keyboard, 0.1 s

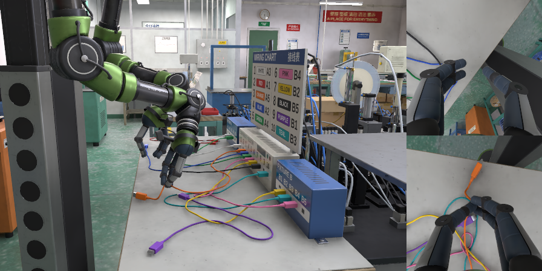R -97 336 915, -37 92 -14, -38 -1 93, 0, tips 0 -3 146, 12 2 145, -12 4 147. L -170 301 1089, -15 98 -11, -80 -18 -57, 29, tips 0 24 145, 12 -23 147, -12 -23 147. Base. Camera 383, 0 22 98, 100 0 0

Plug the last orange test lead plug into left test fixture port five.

R> r3
